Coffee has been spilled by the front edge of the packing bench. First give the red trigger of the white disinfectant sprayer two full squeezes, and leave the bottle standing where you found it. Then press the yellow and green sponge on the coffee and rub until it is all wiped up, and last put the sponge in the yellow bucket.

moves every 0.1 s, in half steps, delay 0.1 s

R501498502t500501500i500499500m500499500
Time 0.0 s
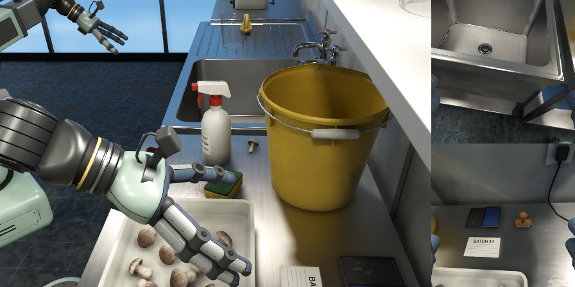C533 R502585333584554506503507400126t500425646i512574647m488574647e434561346 L417610571575566497502493400126t500575645i512426647m488426647e361574551

R501498518495496504500t500510500i500495500m500495500
R505498546490488507500t500505500
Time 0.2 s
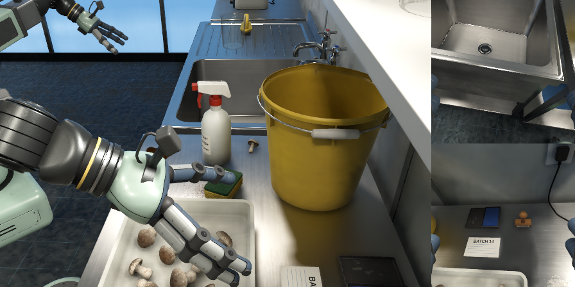C533 R502585333584554506503507400126t500426646i512573647m488573647e434561346 L417610571575566497502493400126t500575645i512426647m488426647e361574551

R508496579481480514500t500503500i500496500m500496500 L501498502
R510496601476474517500t500502500i500496500m500496500
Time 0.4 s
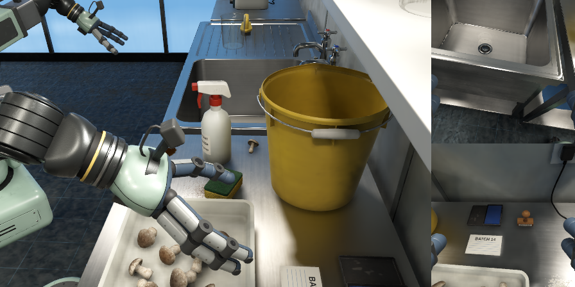C533 R503585338583556507506504400120t500432646i512569647m488569647e435560348 L417610571575566497502493400126t500575645i512426647m488426647e361574551

R510496618474470518500i500496500m500496500
R510496626473466516500t500503500
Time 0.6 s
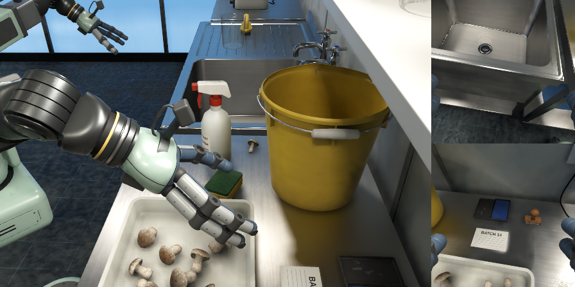C533 R503585346579561509514497401116t500433646i512566647m488566647e437558354 L417610571575566497502493400126t500575645i512426647m488426647e361574551

R509496628473462516500t500503501i500498501m500498501
R508494631473460514500t500512502i500490502m500490502
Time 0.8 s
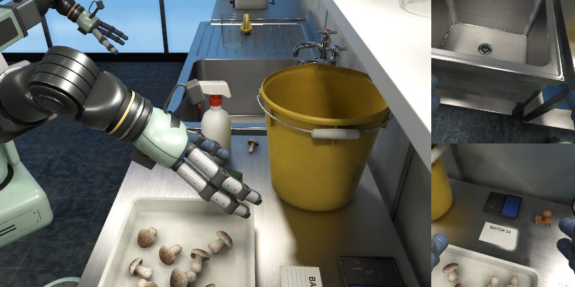C533 R504585357575565512524490403112t500435646i512564647m488564647e439556361 L417610571575566497502493400126t500575645i512426647m488426647e361574551

R505496629475460513500t500503500i500497500m500497500
R503496630476460511500t500509501i500492501m500492501
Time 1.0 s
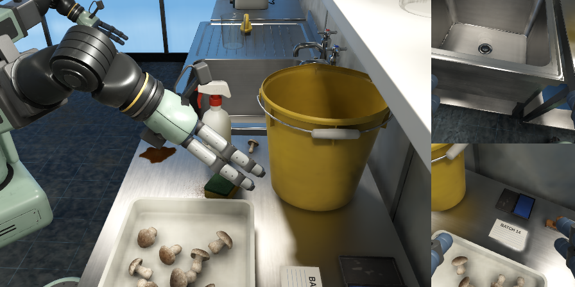C533 R505585371569571515538482409100t500441647i512559648m488559648e442553371 L417610571575566497502493400126t500575645i512426647m488426647e361574551

R501500631478458510500t500494498i500505498m500505498
R499500629479456508500
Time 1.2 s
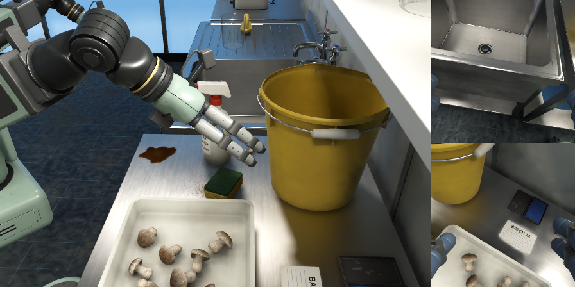C533 R505585379566573517547478414098t500443647i512558648m488558648e443552375 L417610571575566497502493400126t500575645i512426647m488426647e361574551

R495502630481456505500t500493498
R493502629483456505500
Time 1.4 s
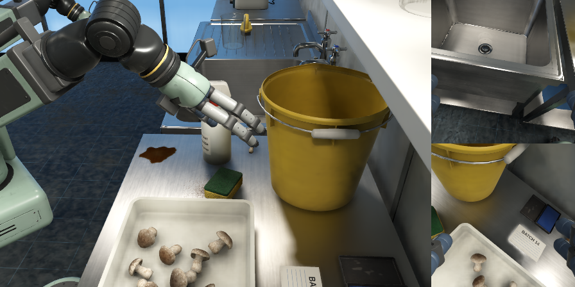C533 R505585390562576521558474423108t500437646i512562647m488562647e445551382 L417610571575566497502493400126t500575645i512426647m488426647e361574551

R488504628484456502500
R484506629486454502500
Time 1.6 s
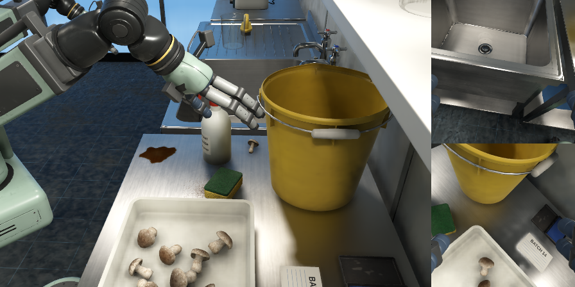C533 R504586402558578524567471432110t500436645i512563646m488563646e447550389 L417610571575566497502493400126t500575645i512426647m488426647e361574551

R480508628488454501500
R477508627487454499500
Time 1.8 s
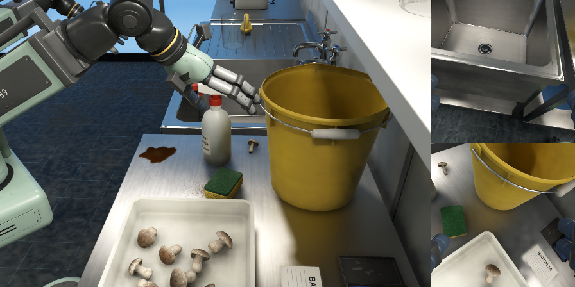C533 R503586413554579528576468443111t500435645i512563646m488563646e448550395 L417610571575566497502493400126t500575645i512426647m488426647e361574551

R474510624489454499500
R471510625491452498500
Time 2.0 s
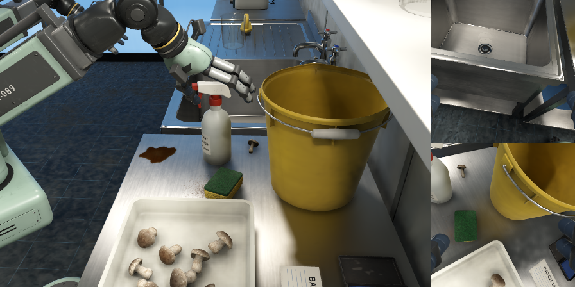C533 R501587423550580532583466455111t500435645i512563646m488563646e448550402 L417610571575566497502493400126t500575645i512426647m488426647e361574551

R468514623493452498500
R468516623493450498500
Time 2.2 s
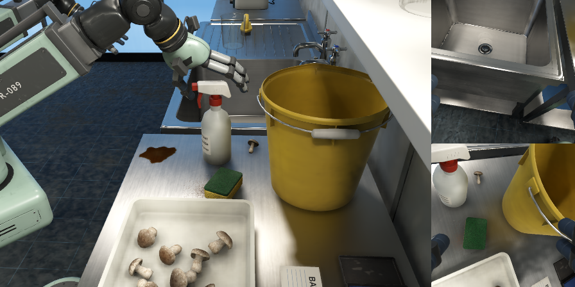C533 R498588434546581536588465468111t500435645i512563646m488563646e448550408 L417610571575566497502493400126t500575645i512426647m488426647e361574551

R471522618495452497500
R477524612498452499500
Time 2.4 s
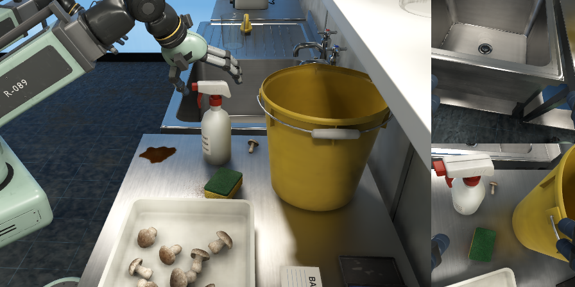C533 R495590445541582541591464482111t500435645i512563646m488563646e448551414 L417610571575566497502493400126t500575645i512426647m488426647e361574551

R484526598498456499500
R492526581499462498500
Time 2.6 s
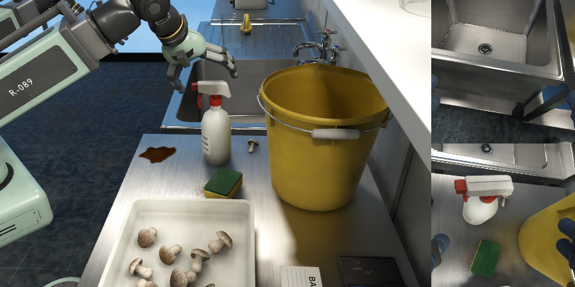C533 R493592454535582545593463495111t500435645i512563646m488563646e449553420 L417610571575566497502493400126t500575645i512426647m488426647e361574551

R495520555500474500500
R498512530
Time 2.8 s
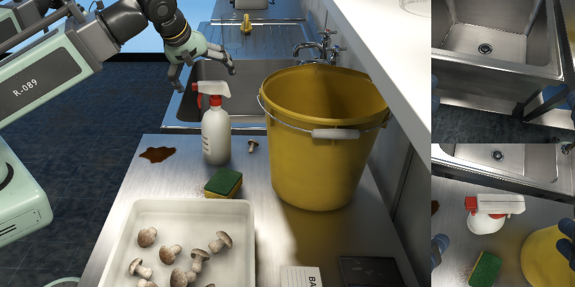C533 R492595461530582548593463505111t500435645i512563646m488563646e451554424 L417610571575566497502493400126t500575645i512426647m488426647e361574551

hold
R501500502
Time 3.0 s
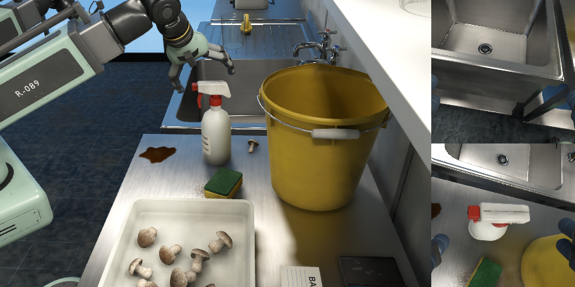C533 R492595464528582550592463508111t500435645i512563646m488563646e453555426 L417610571575566497502493400126t500575645i512426647m488426647e361574551

hold
hold
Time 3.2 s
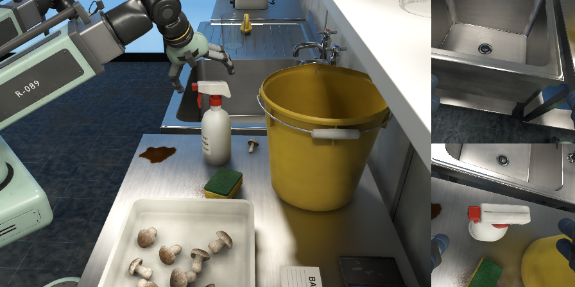C533 R492596464528582550592463509111t500435645i512563646m488563646e453555427 L417610571575566497502493400126t500575645i512426647m488426647e361574551

hold
R500498500
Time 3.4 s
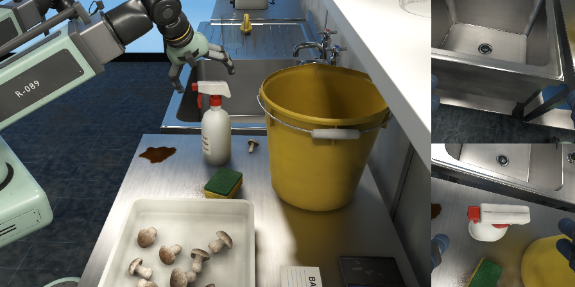C533 R492596464528582550593463508111t500435645i512563646m488563646e453555427 L417610571575566497502493400126t500575645i512426647m488426647e361574551

hold
R500496500
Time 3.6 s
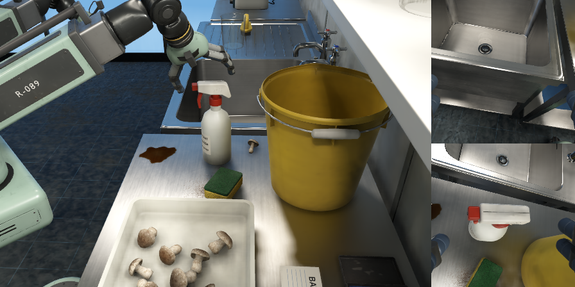C533 R492596464528582550593463508111t500435645i512563646m488563646e453555427 L417610571575566497502493400126t500575645i512426647m488426647e361574551

hold
hold
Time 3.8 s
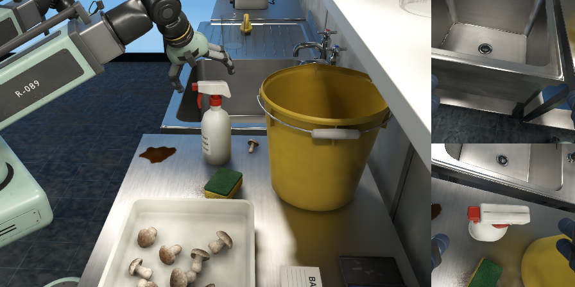C533 R492595464528582550593463508111t500435645i512563646m488563646e453555427 L417610571575566497502493400126t500575645i512426647m488426647e361574551

hold
R507526510500498500500t500503500i500499500m500499500
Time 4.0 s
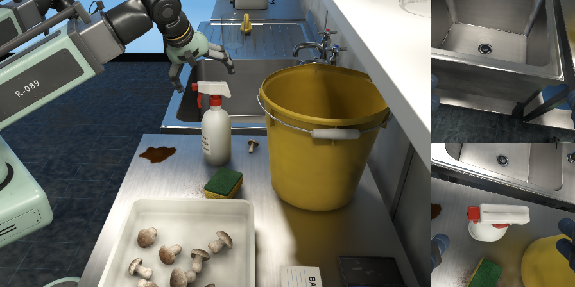C533 R492595464528582550593463508111t500435645i512563646m488563646e453555427 L417610571575566497502493400126t500575645i512426647m488426647e361574551

R514552521t500507501i500496501m500496501
R519572532t500501500i500499500m500499500
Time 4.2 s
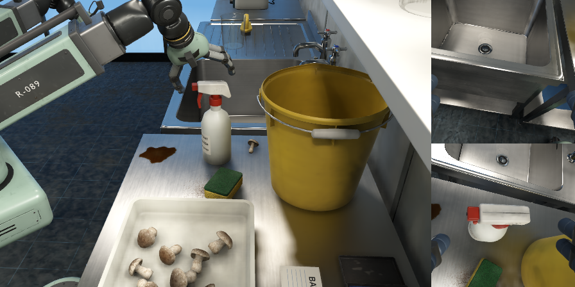C533 R493597464528582550592463509109t500437645i512563646m488563646e453556427 L417610571575566497502493400126t500575645i512426647m488426647e361574551

R521574538t500503501i500497501m500497501
R520564536t500507501i500494501m500494501
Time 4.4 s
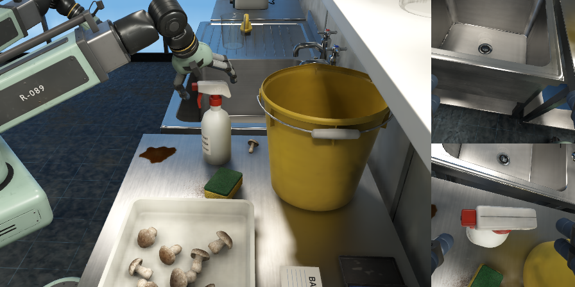C533 R494604467528582550593463509105t500439646i512561647m488561647e455560429 L417610571575566497502493400126t500575645i512426647m488426647e361574551

R517552533t500510501i500492501m500492501
R512532520t500496499i500502499m500502499
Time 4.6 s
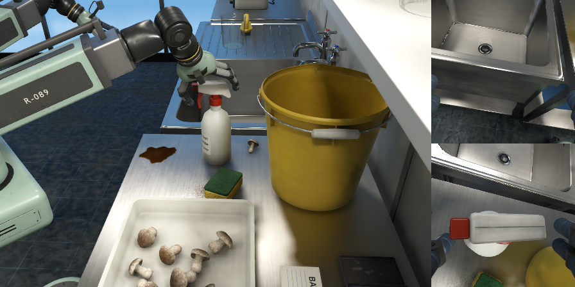C533 R496609471528582550593463509097t500443647i512558647m488558647e456565431 L417610571575566497502493400126t500575645i512426647m488426647e361574551

hold
Ri500505499m500505499
